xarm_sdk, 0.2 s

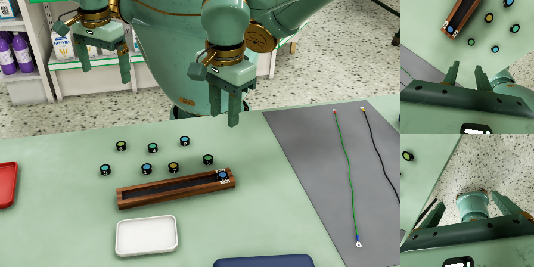R 474 -25 94, 0 0 -100, 0 -100 0, 110. L 508 306 99, -1 0 -100, -32 -95 0, 38. Camera 1061 577 522, -68 -40 -61, -50 87 -2
right.set_servo_cartesian([474.4, -25.0, 93.8, 180.0, -0.1, 0.1])
right.set_gripper_position(850)
left.set_servo_cartesian([508.0, 306.0, 99.2, -180.0, 0.8, -18.7])
left.set_gripper_position(293)

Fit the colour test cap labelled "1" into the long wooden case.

right.set_servo_cartesian([474.4, -25.1, 93.6, 180.0, 0.0, 0.0])
left.set_servo_cartesian([548.2, 266.8, 90.5, -180.4, 0.3, -25.7])
